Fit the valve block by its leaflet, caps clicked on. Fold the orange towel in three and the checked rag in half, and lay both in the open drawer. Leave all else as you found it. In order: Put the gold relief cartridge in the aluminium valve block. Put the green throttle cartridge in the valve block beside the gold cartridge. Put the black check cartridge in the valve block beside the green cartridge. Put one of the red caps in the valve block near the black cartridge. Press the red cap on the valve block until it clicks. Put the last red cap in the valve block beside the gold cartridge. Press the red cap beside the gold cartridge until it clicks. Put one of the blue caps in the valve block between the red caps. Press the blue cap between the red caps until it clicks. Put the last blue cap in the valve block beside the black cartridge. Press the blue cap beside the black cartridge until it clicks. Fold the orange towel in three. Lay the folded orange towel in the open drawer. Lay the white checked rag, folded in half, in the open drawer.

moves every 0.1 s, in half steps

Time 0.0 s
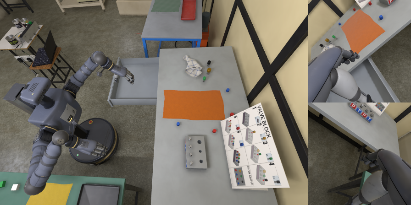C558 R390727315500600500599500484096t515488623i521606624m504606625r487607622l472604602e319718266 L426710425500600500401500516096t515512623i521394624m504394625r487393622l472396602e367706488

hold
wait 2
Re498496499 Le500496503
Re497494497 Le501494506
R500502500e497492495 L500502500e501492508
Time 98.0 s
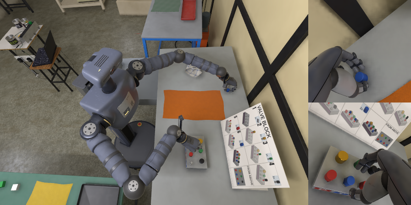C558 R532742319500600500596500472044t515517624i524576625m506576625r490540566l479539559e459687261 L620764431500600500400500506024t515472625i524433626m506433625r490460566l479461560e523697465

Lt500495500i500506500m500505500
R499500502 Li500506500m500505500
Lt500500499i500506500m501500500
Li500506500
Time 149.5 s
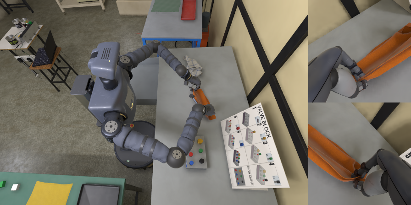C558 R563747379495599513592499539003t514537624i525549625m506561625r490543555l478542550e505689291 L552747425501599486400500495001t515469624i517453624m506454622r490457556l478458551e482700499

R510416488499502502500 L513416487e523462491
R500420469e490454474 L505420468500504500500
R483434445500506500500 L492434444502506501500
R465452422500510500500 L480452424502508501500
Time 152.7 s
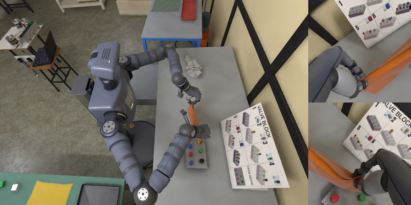C558 R542721332497599514598500522003t513538624i524551626m506561625r490543555l478542550e473678254 L540721381498599486401500513001t516469624i517453624m506454622r490457556l478458551e507690470

B499500510
B498500518
B497500525
R500498503 B495500532
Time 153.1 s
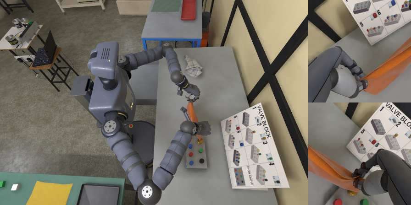C558 R544721338496599514596500527003t513538624i524551626m506561625r490543555l478542550e478678257 L539721386499599487400500508001t516469624i517453624m506454622r490457556l478458551e502690474

B494500539
R499498502 B493500545
R499500502 L497500503 B493500551
L499500504 B492500557
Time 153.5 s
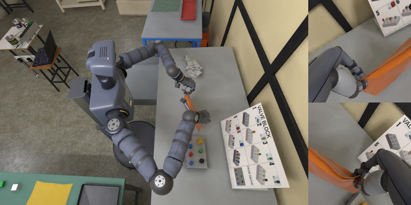C558 R545721356494599513592500539003t513538624i524551626m506561625r490543555l478542550e491677267 L534721403501599486400500495001t515469624i517453624m506454622r490457556l478458551e486690485

R500500503 Lm499505498 B492499562
B491499567
B490499571
B489499574
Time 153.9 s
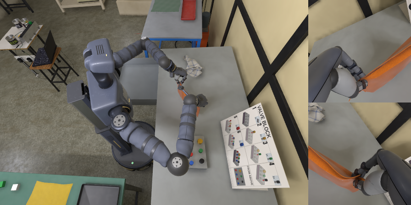C558 R544721383492599512582500557003t514538624i524551626m506561625r490543555l478542550e508678284 L523721427503599487403500475001t515469623i517452624m505454623r490457556l478458551e459690497

B489499577
B489499580
B488499582
B488499584
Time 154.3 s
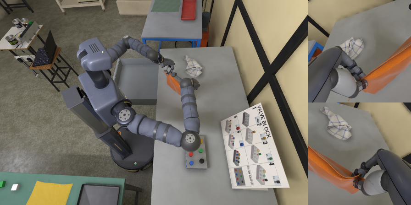C558 R534721414489599509567500575003t514538624i524551626m506561625r490543555l478542550e523677309 L504721451506599488412500453001t515469623i517452624m505454623r490457556l478458551e425690504

B488499585
B488499585
B488499583
B489499582
